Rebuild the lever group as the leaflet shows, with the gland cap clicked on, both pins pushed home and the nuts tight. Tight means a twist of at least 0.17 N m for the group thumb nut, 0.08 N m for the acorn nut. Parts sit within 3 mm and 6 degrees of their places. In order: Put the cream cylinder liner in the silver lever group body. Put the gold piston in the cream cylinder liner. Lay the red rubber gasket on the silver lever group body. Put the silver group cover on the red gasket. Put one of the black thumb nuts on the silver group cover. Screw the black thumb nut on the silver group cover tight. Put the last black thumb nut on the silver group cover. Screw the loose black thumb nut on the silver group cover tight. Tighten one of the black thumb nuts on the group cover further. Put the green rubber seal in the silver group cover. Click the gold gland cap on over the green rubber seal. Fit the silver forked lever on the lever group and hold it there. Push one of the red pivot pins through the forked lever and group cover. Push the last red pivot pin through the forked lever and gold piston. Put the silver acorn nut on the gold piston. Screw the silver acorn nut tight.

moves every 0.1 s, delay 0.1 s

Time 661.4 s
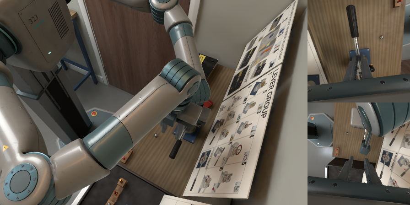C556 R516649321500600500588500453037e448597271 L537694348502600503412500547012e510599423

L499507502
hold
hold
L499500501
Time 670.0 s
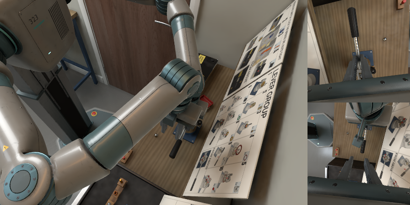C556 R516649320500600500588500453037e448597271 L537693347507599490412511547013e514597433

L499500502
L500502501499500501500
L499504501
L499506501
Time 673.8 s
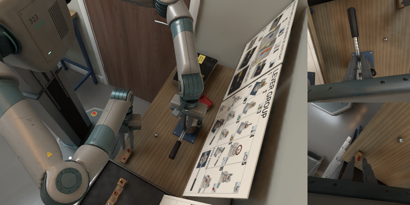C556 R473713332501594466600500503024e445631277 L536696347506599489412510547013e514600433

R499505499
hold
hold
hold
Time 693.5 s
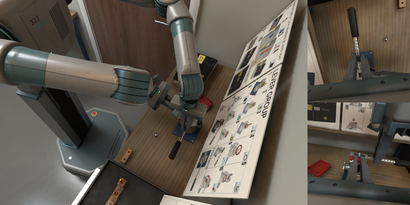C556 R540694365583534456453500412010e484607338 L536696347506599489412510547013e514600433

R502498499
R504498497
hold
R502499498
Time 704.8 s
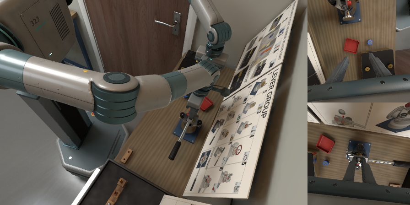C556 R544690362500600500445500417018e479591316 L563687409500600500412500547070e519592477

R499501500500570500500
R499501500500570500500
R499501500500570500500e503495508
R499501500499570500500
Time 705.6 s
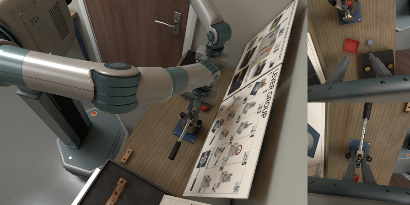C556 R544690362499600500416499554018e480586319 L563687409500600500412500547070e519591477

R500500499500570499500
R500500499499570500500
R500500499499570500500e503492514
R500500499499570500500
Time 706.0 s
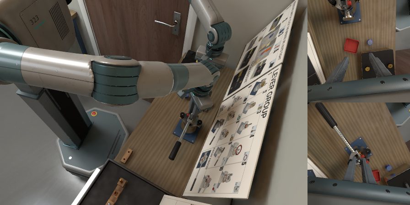C556 R544690362499600500478500598018e480583322 L563687409500600500412500547070e519591477

R500500499499570499500
R500500499499570499500
R499500499500570499500
R499500499500570500500
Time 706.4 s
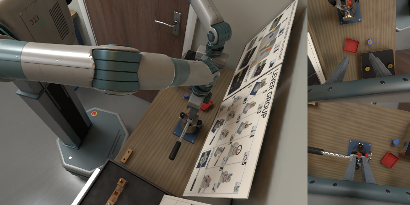C556 R544690362499600500553500585018e481578326 L563687409500600500412500547070e519591477

R499500500500570500500e503491519
R499500500500569500500
R499500500499568500500e503495517
R499500500499566500506
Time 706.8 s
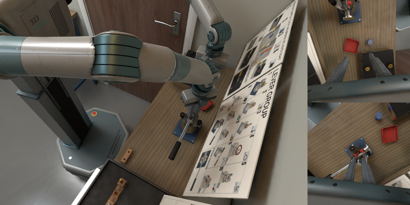C556 R544690362499600501598500522018e481574330 L563687409500600500412500547070e519591477

R499500499499565500500e502500510
R499500499500549500500
R499499499500530500500
hold
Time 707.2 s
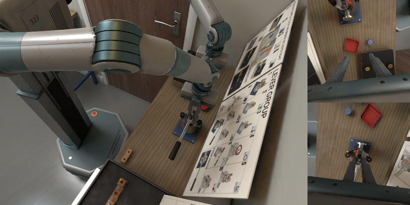C556 R544690362500600500588500453018e481571334 L563687409500600500412500547070e519591477

hold
hold
hold
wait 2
R499499500500500500515
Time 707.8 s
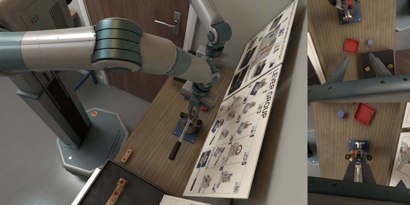C556 R544690362499600500583501444018e481571334 L563687409500600500412500547070e519591477

R499499500500500500508
R499500500500500500496
hold
R498499500500491500497e500509494
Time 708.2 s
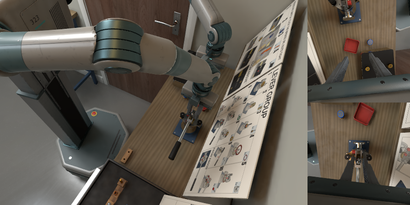C556 R544690362499600500583501444029e481571334 L563687409500600500412500547070e519591477

R498499500500471500500e500523478
R497499500501450500500e497536461
R498499499501437500500e497549456
R500499497501432499500
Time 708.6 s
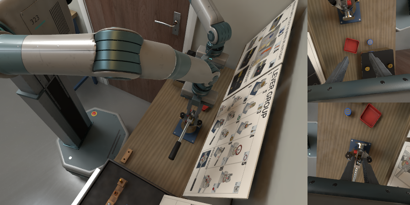C556 R544690363499600500594501466026e481576329 L563687409500600500412500547070e519591477

R500498497500430499500
R500498498500430499500
R498498500500429499500
R498499501501429500500
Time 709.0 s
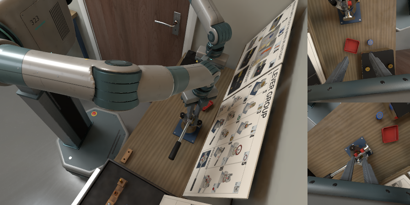C556 R544690362499600500591501542026e480585320 L563687408500600500412500547070e519591477

R498499500501429500500
R499500499501429500500
R499499499501429499500
R499499500500429499500
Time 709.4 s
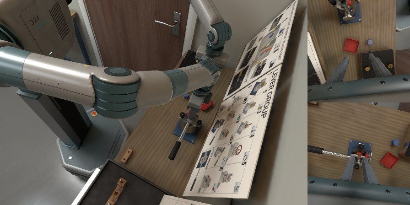C556 R544690362499600500534500594026e479589317 L563687409500600500412500547070e519591477

R498499500500429499500
R498499500500429500500
R499499500500429500500
R498500500500429500500
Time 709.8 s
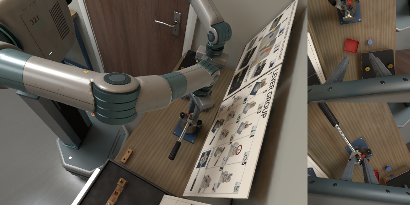C556 R544690362500600500456500590026e479592315 L563687409500600500412500547070e519591477

R499499500501430500500
R499499500501430500500e502507500
R499499500500429500500
R498499500500429500500
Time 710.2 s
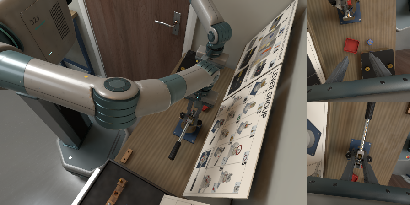C556 R544690362500600500405500532026e479595314 L563687409500600500412500547070e519591477

R498499500500429500500
R498499499500429500500
R499499500501429500500
R499499500500429500500
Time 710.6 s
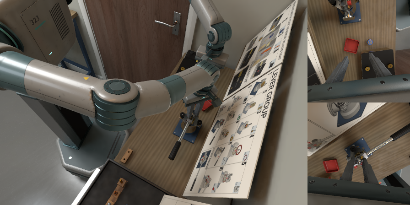C556 R544690362500600500411500455026e478596314 L563687409500600500412500547070e519591477

R499499499500429500500
R498499500500429500500e501505503
R498499500500429500500
R498499500500437500500
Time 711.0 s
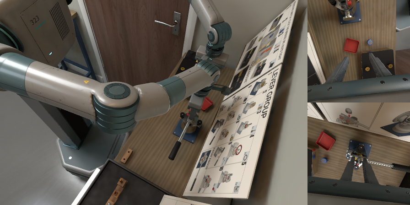C556 R544690362500600500470500405026e478598314 L563687409500600500412500547070e519591477

R499499500500458500500
hold
R499499499500493500500
hold
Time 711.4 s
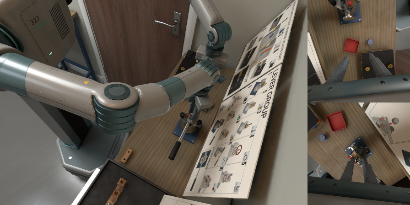C556 R544690362499600500524500403026e478599314 L563687409500600500412500547070e519591477

hold
R498499500500500499496
hold
R498499499500500500496
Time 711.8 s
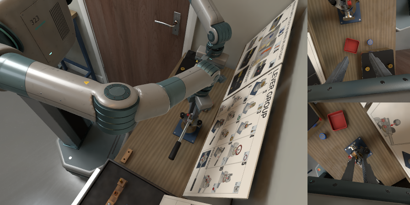C556 R544690362499600500526500403022e478599313 L563687409500600500412500547070e519591477

hold
R499499499500500500496
hold
R499499499500500500496
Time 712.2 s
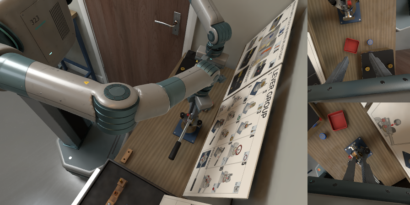C556 R544690362500600500526500404018e478599313 L563687409500600500412500547070e519591477

hold
hold
hold
hold
R498499499500523499500
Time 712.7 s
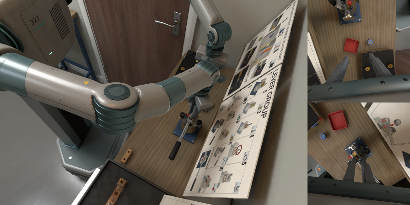C556 R544690362499600500526500403018e478599313 L563687409500600500412500547070e519591477

R498499499500546500500
R498499499500565500500
R499499499500571500500e503497506
R499498500500573500500
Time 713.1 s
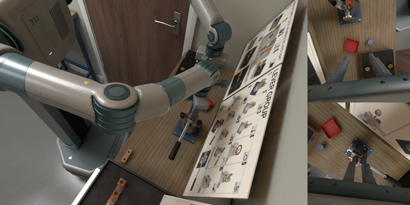C556 R544690362500600500488500401018e478599313 L563687409500600500412500547070e519591477

R499498500500574500500
R499498500500574500500
R499498500500574500500
R499498500499574500500
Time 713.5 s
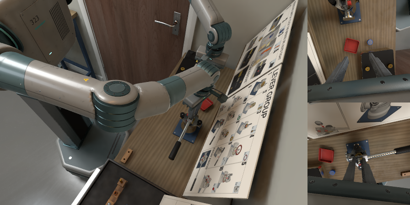C556 R544690362499600500419500441018e478597314 L563687409500600500412500547070e519591477

R499498500499574500500
R499498500499574500500e502495506
R499498500500574499500
R499498500500574499500
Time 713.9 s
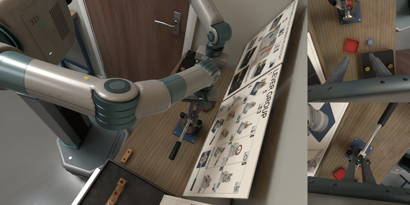C556 R544690362499600500402499520018e479595315 L563687409500600500412500547070e519591477

R499498500500574499500
R499498500500574500500e502495506
R500498500500574500500
R500498500499574500500
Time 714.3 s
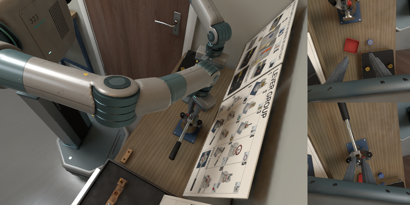C556 R544690362499600500448499586018e479593315 L563687408500600500412500547070e519591477

R500498499499574500500
R500498499499574500500
R500498499499574499500
R500498499499574499500e503491509
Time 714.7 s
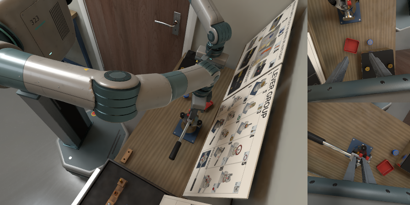C556 R544690362499600500528500596018e479591317 L563687409500600500412500547070e519591477

R499498499499574499500
R499498499499574500500
R499498499499574500500
R499498499500574500500
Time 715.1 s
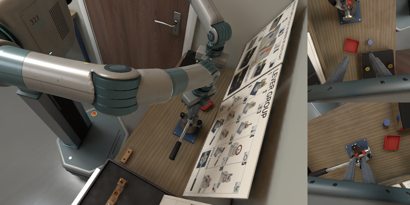C556 R544690362499600500590500544018e480587319 L563687409500600500412500547070e519591477

R499498499499573500500
R499498499499572500500
R499498499499568500500e503487516
R499498499500551500500e503487516
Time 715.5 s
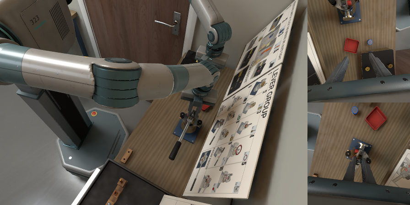C556 R544690362499600500594501465018e480584321 L563687409500600500412500547070e519591477

R499498499500530500500
hold
hold
hold
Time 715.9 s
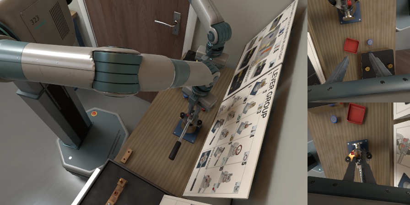C556 R544691362499600500569501428018e481579325 L563687409500600500412500547070e519591477

hold
R499498499500500499515
R499498499500500500508
hold
